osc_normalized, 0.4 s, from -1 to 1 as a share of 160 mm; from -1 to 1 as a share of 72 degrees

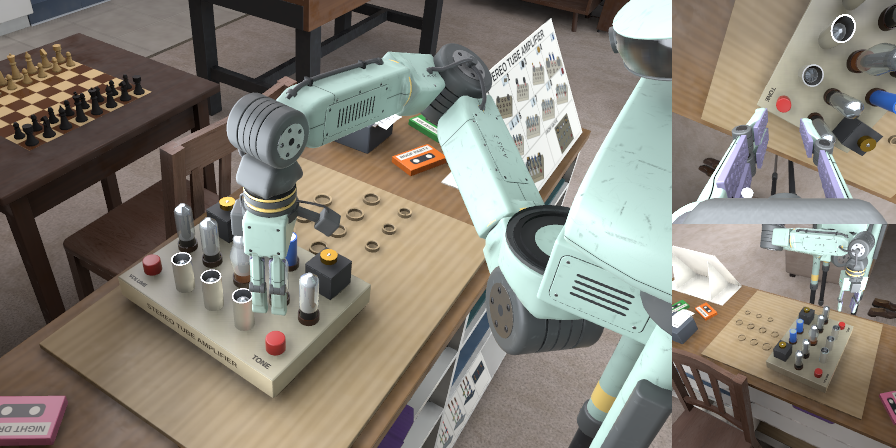R 548 123 190, 0 0 -100, 44 -90 0, 39. Base. Camera 170 595 785, 40 -67 -62, -84 -54 4

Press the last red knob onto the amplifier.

[-0.001, -0.004, 0.338, 0.000, 0.000, 0.000, 0.35, 0.000, 0.000, 0.000]
